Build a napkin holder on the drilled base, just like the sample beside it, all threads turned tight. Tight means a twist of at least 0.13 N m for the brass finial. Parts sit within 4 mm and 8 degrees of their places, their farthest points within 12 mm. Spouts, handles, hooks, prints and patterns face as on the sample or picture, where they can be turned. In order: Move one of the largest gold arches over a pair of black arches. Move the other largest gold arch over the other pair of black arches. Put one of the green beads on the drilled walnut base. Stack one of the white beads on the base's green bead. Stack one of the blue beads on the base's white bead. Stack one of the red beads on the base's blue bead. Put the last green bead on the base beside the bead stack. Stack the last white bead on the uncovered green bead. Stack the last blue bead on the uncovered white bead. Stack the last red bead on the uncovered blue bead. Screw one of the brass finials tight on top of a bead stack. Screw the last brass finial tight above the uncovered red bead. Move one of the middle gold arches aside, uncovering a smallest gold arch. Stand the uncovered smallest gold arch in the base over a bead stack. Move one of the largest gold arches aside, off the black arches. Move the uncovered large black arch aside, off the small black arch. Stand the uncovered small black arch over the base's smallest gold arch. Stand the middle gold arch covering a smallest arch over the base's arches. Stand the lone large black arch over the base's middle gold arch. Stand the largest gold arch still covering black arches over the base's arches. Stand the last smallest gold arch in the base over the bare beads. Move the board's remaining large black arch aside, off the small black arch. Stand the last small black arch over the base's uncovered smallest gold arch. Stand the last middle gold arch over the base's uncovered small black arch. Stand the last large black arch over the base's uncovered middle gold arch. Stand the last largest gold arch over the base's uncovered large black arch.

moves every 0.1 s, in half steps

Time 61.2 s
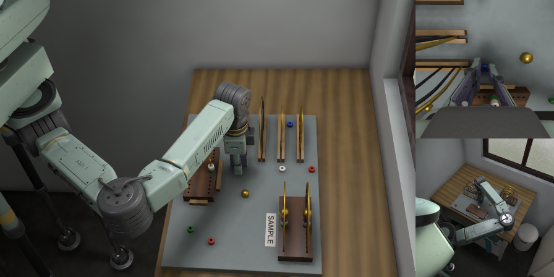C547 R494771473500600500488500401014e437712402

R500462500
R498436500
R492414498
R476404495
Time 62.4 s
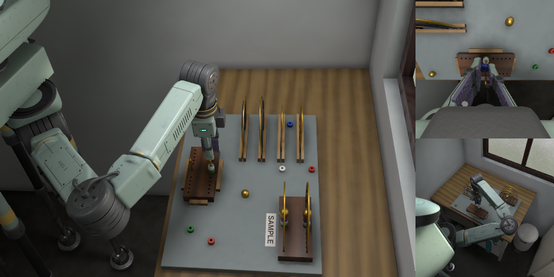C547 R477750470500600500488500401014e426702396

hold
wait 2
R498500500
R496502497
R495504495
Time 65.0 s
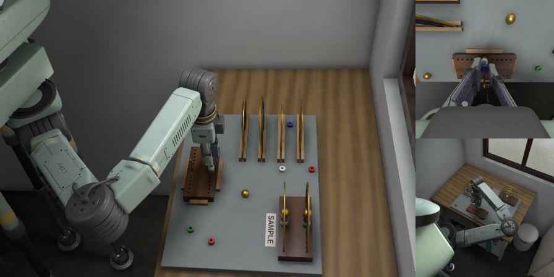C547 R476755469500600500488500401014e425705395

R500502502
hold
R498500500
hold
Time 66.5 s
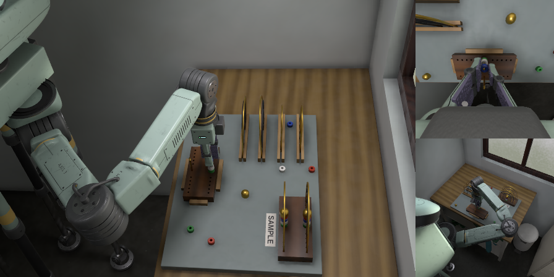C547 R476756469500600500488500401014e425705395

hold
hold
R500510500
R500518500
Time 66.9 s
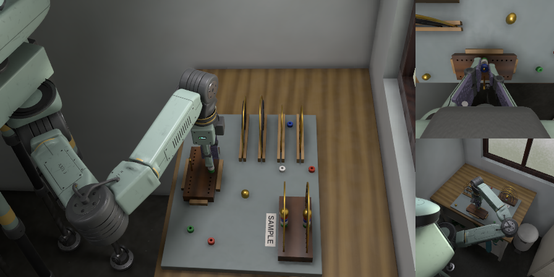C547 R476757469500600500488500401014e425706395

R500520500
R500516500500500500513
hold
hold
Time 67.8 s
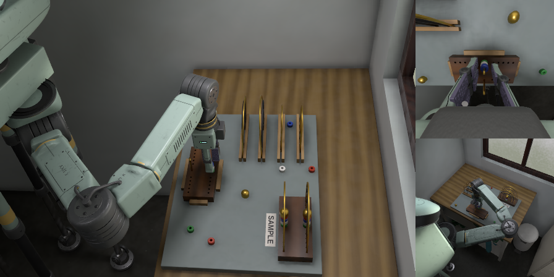C547 R476760469500600500488500401027e426707394

R500466500500500500506
R500448492
R502438480500502500500
R503444452500510500500
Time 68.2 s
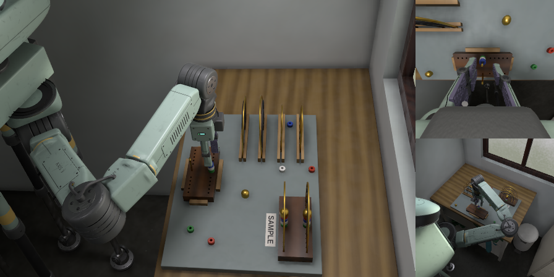C547 R476751468500600500488500401033e424702394

R506458424500520500500e439456478
R504484405500530500500e426462474
R499508398500538500500e424490469
R495530397500542500500
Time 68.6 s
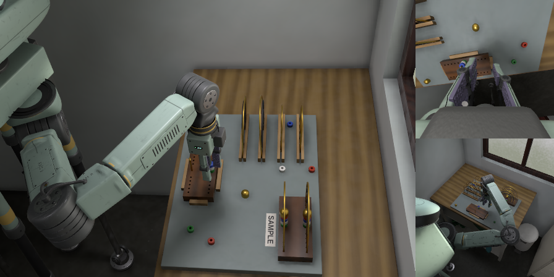C547 R476745451500600500471500404033e409697389

R493542399500542500500
R492550405500536500500
R493554409498530500500
R495552422498518500500
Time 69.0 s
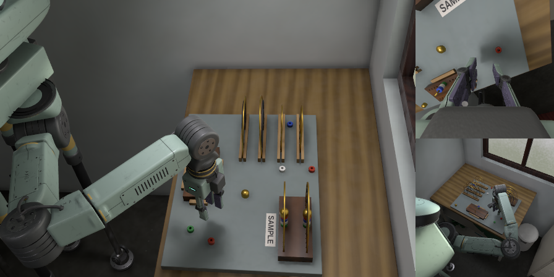C547 R475756427500600501442501418033e396703383

R495544440
R498532467
R500522490
R500512500
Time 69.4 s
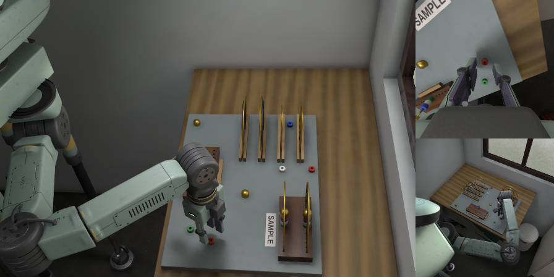C547 R474763418500600500440500420033e392707382

R500504502
hold
hold
R500514500
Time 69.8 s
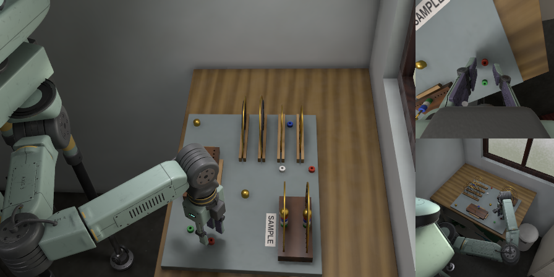C547 R474764419500600500440500420033e392707382

R500528500
R500534500
R500532500
R500520500
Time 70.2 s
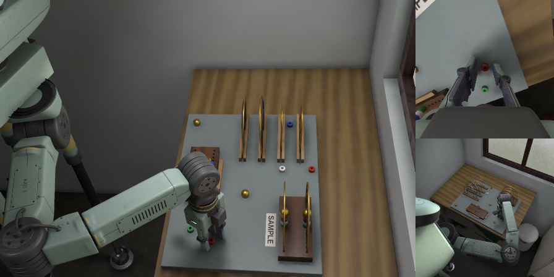C547 R474771419500600500440500420033e392711381

hold
hold
R500498500500500500476
hold
R500500500
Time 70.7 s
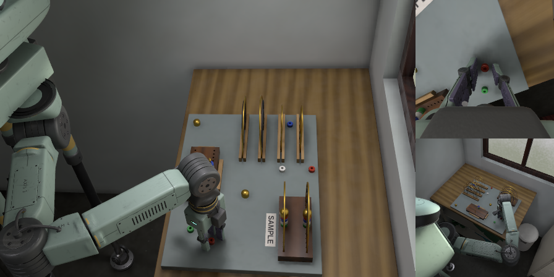C547 R474771419500600500440500420027e392711381

hold
hold
hold
hold
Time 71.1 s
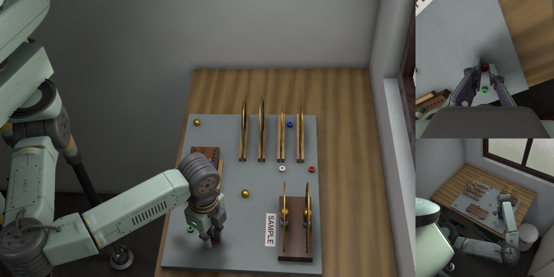C547 R474771419500600500440500420014e392711381

hold
R500498500500500500492
R501486504
R502470513
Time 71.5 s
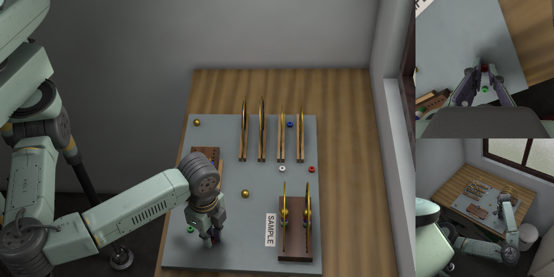C547 R474770419500600500440500420014e392710381

R505456538
R510448563500500500504
R513444582
R511444590
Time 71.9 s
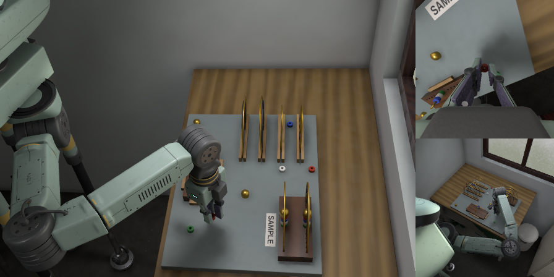C547 R476759431501600500440500420013e399704384

R511450594
R508456597
R501468602
R497480603
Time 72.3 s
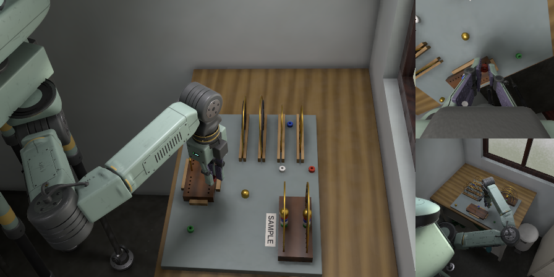C547 R477750452500600499440500420013e413696390

R495492593
R494502574
R496512544502500500500
R499518516
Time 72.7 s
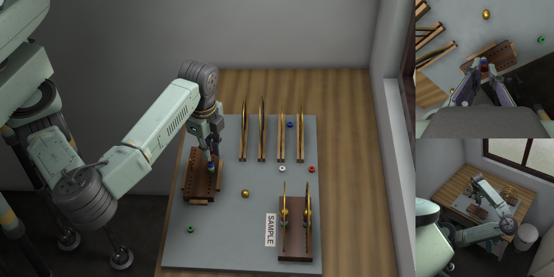C547 R476750469500600499440500420013e423694396

R500512500
hold
hold
hold
hold
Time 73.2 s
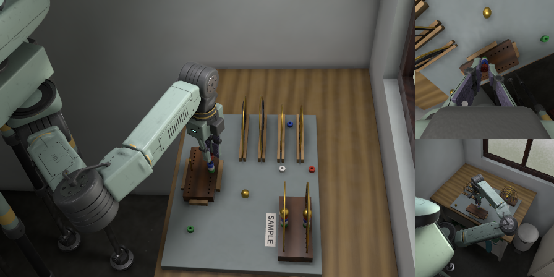C547 R476751469500600500440500420013e423695396

R498502502
hold
R495504503
R495506503
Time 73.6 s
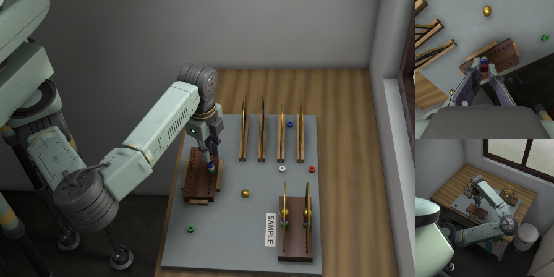C547 R475752469500600500440500420013e423695396

R498508502
R500510502
R500512500
R500512500
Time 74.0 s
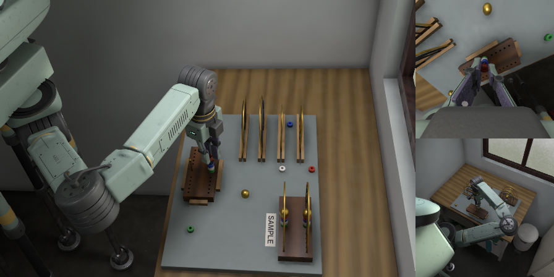C547 R475754469500600500440500420013e423696396

R500510500
R500510500
R500512500
R500500500
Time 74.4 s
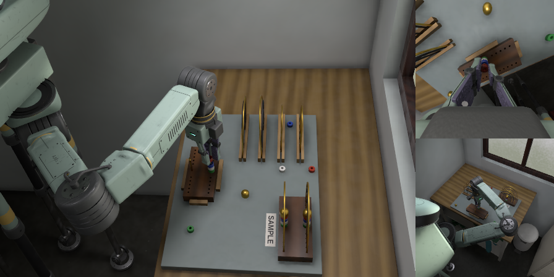C547 R475755469501600500440500420013e423696395

hold
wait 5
R502502500
hold
hold
